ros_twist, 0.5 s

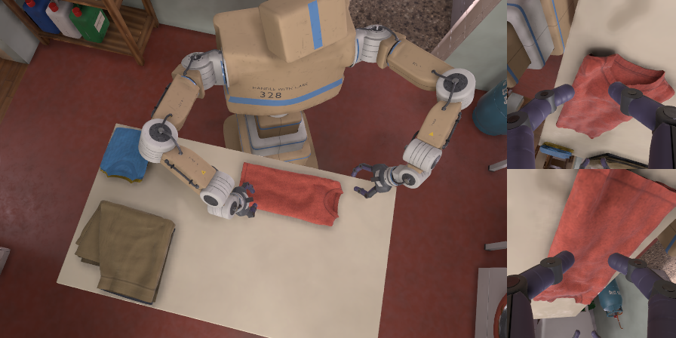R 414 -179 109, -19 40 -90, -98 1 21, 32, tips 0 -25 146, 0 24 147. L 420 183 110, -19 -41 -89, 98 -1 -21, 32, tips 0 25 146, 0 -24 146. Base. Camera 634 -224 1263, -27 5 -96, 18 98 0

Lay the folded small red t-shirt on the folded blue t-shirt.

right_twist: {linear: {x: -0.001, y: -0.002, z: 0.000}, angular: {x: 0.00, y: 0.00, z: 0.00}}
right_gripper: {position: 0.032}
right_thumb: {thumb_x: 0.000, thumb_y: 0.000, thumb_z: 0.000}
right_index: {index_x: 0.000, index_y: 0.000, index_z: 0.000}
left_twist: {linear: {x: -0.001, y: -0.002, z: 0.001}, angular: {x: 0.00, y: 0.00, z: 0.00}}
left_gripper: {position: 0.033}
left_thumb: {thumb_x: 0.000, thumb_y: 0.000, thumb_z: 0.000}
left_index: {index_x: 0.000, index_y: 0.000, index_z: 0.000}
cmd_vel: {linear: {x: -0.068, y: -0.142}, angular: {z: 0.526}}
